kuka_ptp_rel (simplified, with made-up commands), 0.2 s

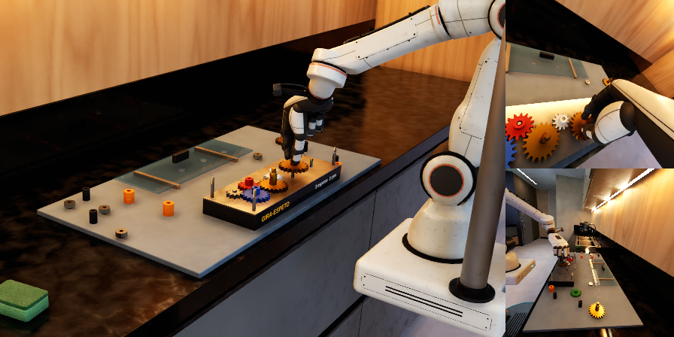R joints -7 -18 138 -57 50 66, 475 -46 120, 2 -1 -100, 72 -70 2, 6, tips 21 52 176, 34 80 178, 8 80 178, -15 61 80, -31 59 72. Torso joints 526. Base. Camera -362 1471 736, 50 -79 -36, -83 -55 5

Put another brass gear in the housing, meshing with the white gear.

PTP_REL {A1 0.14, A2 0.68, A3 1.23, A4 -1.14, A5 -2.17, A6 2.73}
GRIP(0.0)
